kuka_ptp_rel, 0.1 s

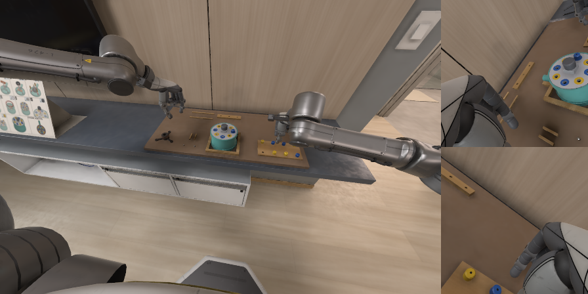R joints 64 55 -64 124 43 -87 82, 637 -153 66, 2 0 -100, 100 -3 2, 16, tips 15 28 134, 16 73 136, 7 47 80, -11 44 71. L joints 112 86 -110 127 83 -39 38, 596 260 169, 0 0 -100, -85 52 0, 19, tips 14 -26 134, 16 -75 135, 7 -47 80, -11 -43 72. Torso joints 540. Base. Head 9 45. Camera 135 13 480, 69 11 -71, 15 -99 0

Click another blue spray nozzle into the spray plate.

R: PTP_REL {A1 -0.58, A2 -0.27, A3 -0.33, A4 -0.20, A5 -0.84, A6 0.29, A7 0.11}
R: GRIP(16.2)
L: PTP_REL {A1 0.01, A2 0.02, A3 0.00, A4 0.05, A5 -0.05, A6 -0.02, A7 0.05}
L: GRIP(18.8)
